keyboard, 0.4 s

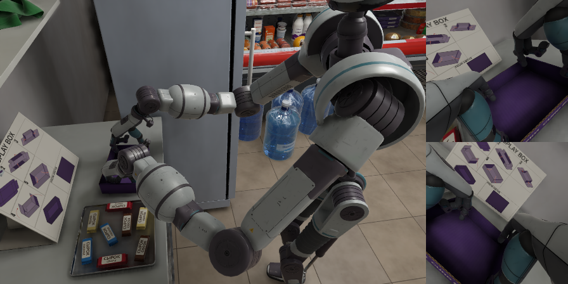R -364 885 1012, -1 100 7, -98 0 -17, 57, tips 15 4 152, 21 108 155, 9 54 93. L -359 926 855, 5 98 20, 97 0 -23, 55, tips 18 -5 153, 20 -107 155, 9 -54 93. Base. Camera 948, 0 65 76, 100 1 0

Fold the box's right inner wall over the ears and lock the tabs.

R> d1 r10 w24 k4 e7 x3 thumb 12 5 3 L> w1 x2 thumb 2 -2 0 index 1 -1 0
